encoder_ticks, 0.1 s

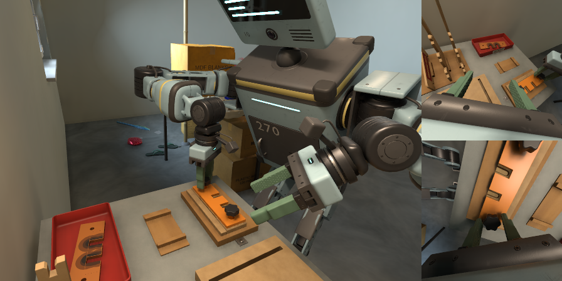R joints 124 24 -96 121 -90 85 -17, 388 -56 64, 1 0 -100, 92 39 1, 42. L joints 106 75 -66 131 -94 46 7, 492 209 195, 52 -61 -60, -76 -64 -1, 80. Torso joints 354. Base. Camera 800 417 453, -62 -68 -38, -75 66 4
3462,2326,958,3421,1022,3014,1857,42,3251,2902,1292,3535,983,2573,2127,80,354,0,0,2048

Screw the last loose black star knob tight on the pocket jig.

3464,2329,955,3421,1024,3009,1531,42,3251,2901,1291,3534,983,2573,2128,80,354,0,0,2048
